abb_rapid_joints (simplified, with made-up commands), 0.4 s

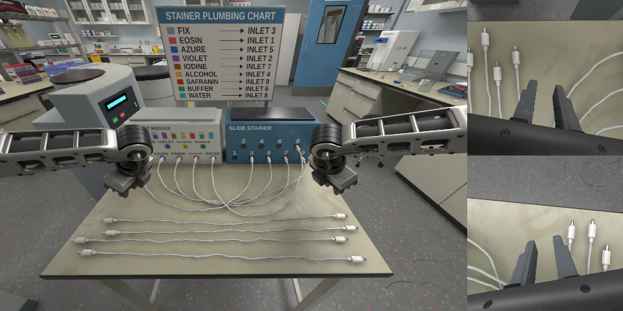R joints 110 44 -126 109 -105 86 -45, 452 -298 98, 16 -47 -87, -94 -34 1, 23. L joints 93 51 -104 111 -114 100 -46, 442 307 99, 14 48 -87, 96 -27 1, 23. Torso joints 426. Base. Head 0 37. Camera 127 0 463, 80 0 -60, 0 -100 0
T_ROB_R: MoveAbsJ [110.1,43.6,-125.6,109.1,-104.9,86.2,-44.7], v10, fine, tool0;
T_ROB_R: g_MoveTo 23.4;
T_ROB_L: MoveAbsJ [93.4,50.9,-104.0,110.6,-113.7,99.5,-45.9], v10, fine, tool0;
T_ROB_L: g_MoveTo 23.4;
Set_torso [425.8];
Set_base [0.0,0.0,0.0];
Set_head [-0.1,37.2];

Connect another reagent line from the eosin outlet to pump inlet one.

T_ROB_R: MoveAbsJ [104.0,45.3,-124.2,108.5,-103.4,90.0,-29.6], v150, fine, tool0;
T_ROB_L: MoveAbsJ [91.1,57.6,-107.6,110.6,-113.0,98.6,-35.7], v200, fine, tool0;
Set_torso [424.8];
Set_head [0.0,37.2];
